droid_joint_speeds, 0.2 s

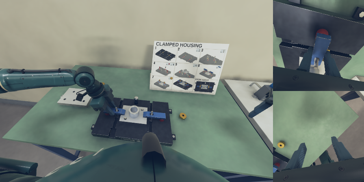R joints 92 92 -80 123 -84 99 -109, 322 -398 183, 0 1 -100, -63 -78 -1, 61. L joints 87 58 -101 121 91 -63 151, 376 158 68, 0 -32 -95, 100 -1 0, 28. Torso joints 422. Base. Head 7 46. Camera 110 10 491, 69 8 -72, 12 -99 0

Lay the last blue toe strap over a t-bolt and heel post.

[0.00, 0.00, 0.00, 0.00, 0.00, 0.00, 0.00, 0.44, 0.00, -0.02, -0.01, -0.01, -0.02, -0.03, 0.02, 0.62, 0.000, 0.000, 0.000, 0.00, 0.00, 0.00]
